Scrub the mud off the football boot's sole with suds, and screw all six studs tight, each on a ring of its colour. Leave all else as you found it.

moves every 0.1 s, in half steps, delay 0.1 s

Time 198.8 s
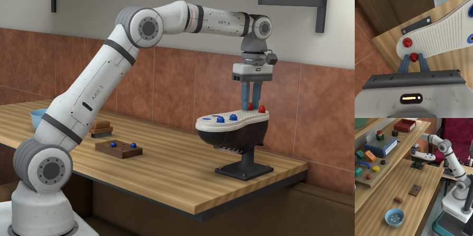C512 R557574640500600500426500432026e478516592

R499498498500392500474
R500500500500422500500
hold
R500500500500530500500
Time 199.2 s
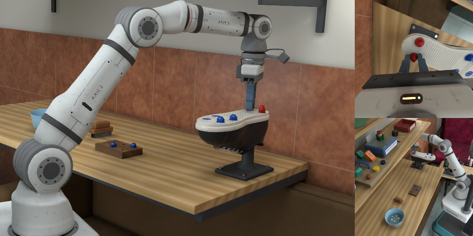C512 R557574640500600500473500404017e478515592

R500500500500582500500
R500500500500608500500
R500500500500614500500
R500500500498614501500
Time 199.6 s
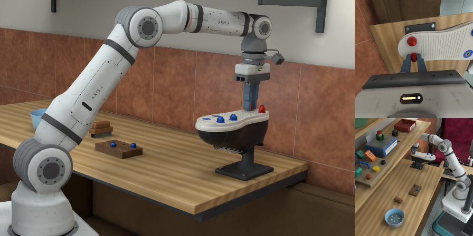C512 R557574640500600500418500443016e478515591

R500500500498614501500
R500500500500614500500
R500500500500614500500
R500500500500614500500
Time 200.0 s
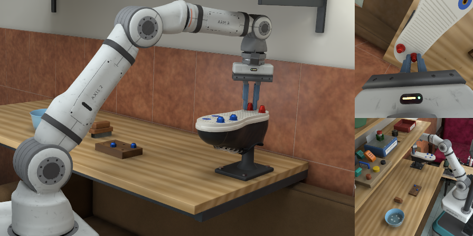C512 R557574640500600500402500522016e478515591

R500500500500614500500
R500500500500614500500
R500500500500614500500
R500500500500614500500
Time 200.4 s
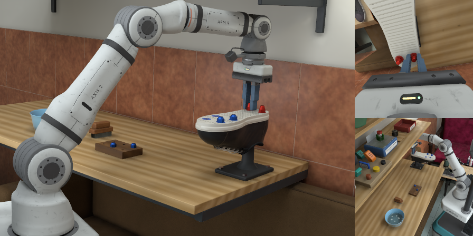C512 R557574640500600500451500587016e477515591

R500500500500614500500
R500500500500614500500
R500500500500614500500
R500500500500614500500
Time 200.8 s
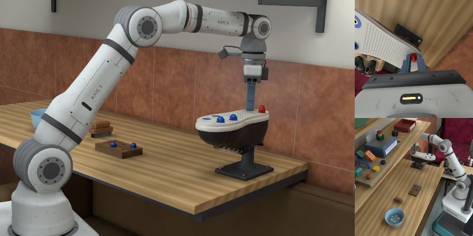C512 R557574640501600500531500595016e477515591

R500500500501614502500
R500500500501616502500
R500500500500616500500
R500500500500614500500
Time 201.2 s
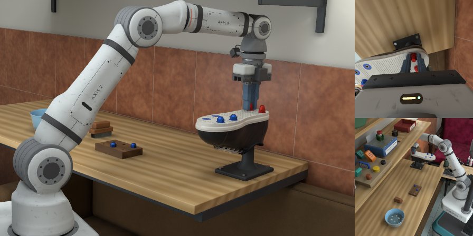C512 R557574640500600500591500541016e477515591

R499500498500614500500
R499500498500614500500
R499500498498610501500
R499500498498596501500
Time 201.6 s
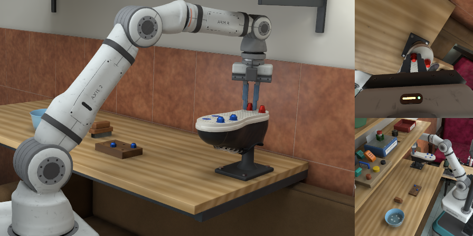C512 R557574640500600500592500461016e477515591

R499500498500574500500
R499500498500542500500
R499500498500516500500
hold
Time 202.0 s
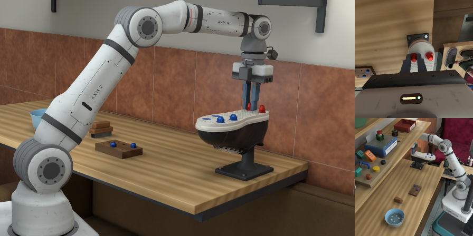C512 R557574640500600500573500431016e477515591

hold
R499500498500482500510
R499500498500462500500
R499500498500430500500
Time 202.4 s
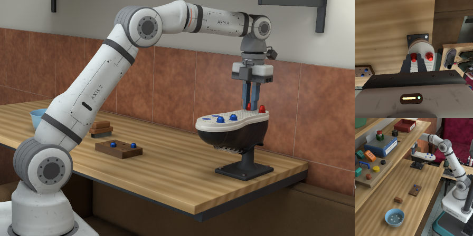C512 R557574640500600500581500441021e477515591

R500500500500402500500
R501498502500388500500
R500498500500384500500
R500500500500384500500
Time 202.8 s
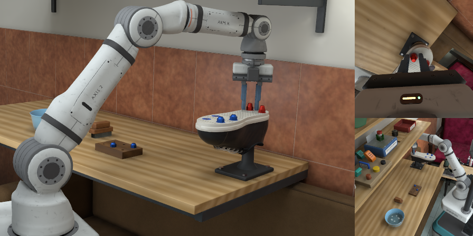C512 R557574640500600500599500513026e477515591

R500500500500386500500
R500500500500386500500
R500500500500386500500
R500498500500386500500
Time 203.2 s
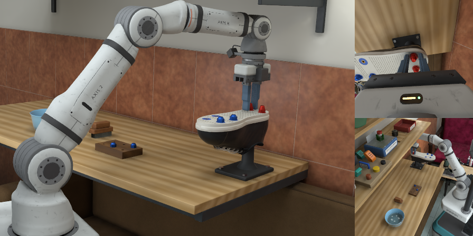C512 R557574640501600500557500582026e477515591

R500500500501386502500
R497500499501386502500
R499500498500384500500
R500498500500384500500
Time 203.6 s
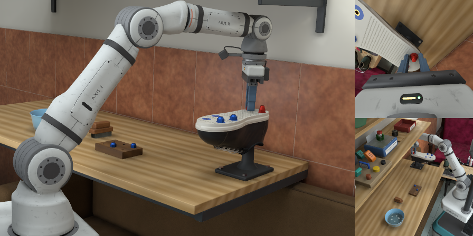C512 R557574640500600500477500597026e478515591

R500498500500386500500
R500500500500386500500
R498500501502386499500
R500500500502386499500
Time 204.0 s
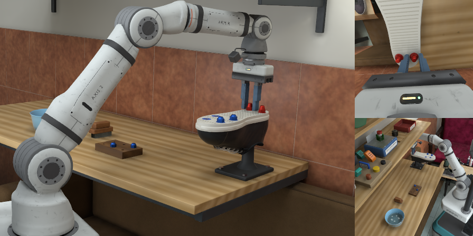C512 R557574640500600500413500549026e478515591

R500500500500386500500
R500498500500386500500
R500500500500384500500
R499500498500384500500
